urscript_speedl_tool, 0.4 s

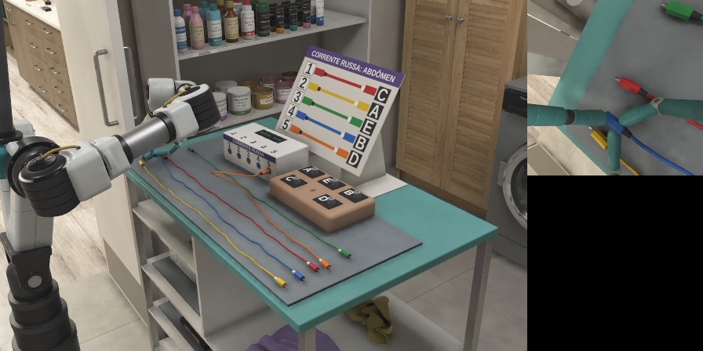R -395 814 1799, -23 90 36, 50 43 -76, 14, tips 0 -16 166, 11 5 167, -11 5 167. Base. Camera 832, -2 44 90, 100 4 0

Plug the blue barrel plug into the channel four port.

speedl(in_tool([0.065, 0.076, -0.093, 0.13, 0.33, 0.46]), a=5)
rq_move(255)
set_thumb([0.000, 0.000, 0.000])
set_index([0.000, 0.000, 0.000])
set_middle([0.002, 0.000, 0.000])
set_base([0.000, 0.000, 0.000])
